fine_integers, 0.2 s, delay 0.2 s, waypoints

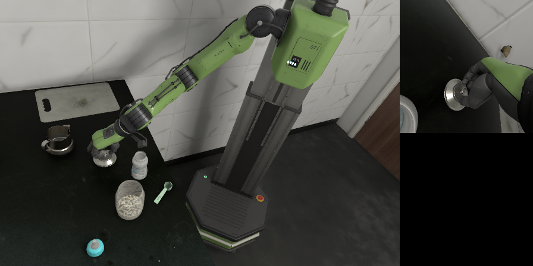R 485 -525 39, -19 -17 -97, 66 -75 0, 27, tips 15 27 124, 24 69 125, 6 69 125, -10 40 65. Camera 1062 -133 854, -72 -10 -69, -31 93 19
48493,-52499,3933,28329,10599,-3725,2731,1516,2677,12404,2362,6940,12525,592,6876,12500,-1020,3996,6533

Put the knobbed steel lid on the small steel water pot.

48465,-52424,3912,28339,10595,-3708,2476,1501,2939,12424,2363,6517,12525,594,6445,12528,-1018,4042,6532
